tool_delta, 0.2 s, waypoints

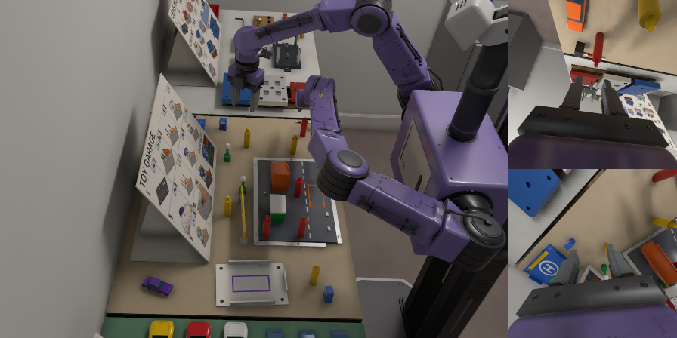R 25 935 1248, 0 100 0, 87 0 -49, 52. L 215 944 1257, -1 74 67, -100 0 -1, 36. Base. Camera 1058, 4 69 72, 100 -6 0

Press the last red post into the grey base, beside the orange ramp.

R499500499500499499500 L505500506500500499500 B500500500
